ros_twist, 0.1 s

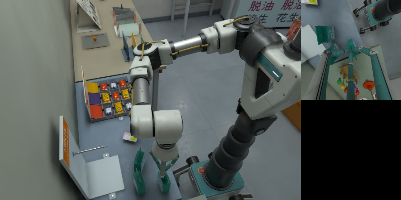R 428 110 133, -1 0 -100, -61 79 0, 2, tips 0 -6 200, 8 5 201, -6 3 200. Camera 560 419 886, -17 -65 -74, -97 24 1

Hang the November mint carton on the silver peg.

twist: {linear: {x: 0.000, y: 0.000, z: 0.000}, angular: {x: 0.00, y: 0.00, z: 0.00}}
gripper: {position: 0.000}
thumb: {thumb_x: 0.000, thumb_y: 0.036, thumb_z: -0.018}
index: {index_x: -0.054, index_y: -0.034, index_z: -0.029}
middle: {middle_x: 0.050, middle_y: -0.032, middle_z: -0.028}
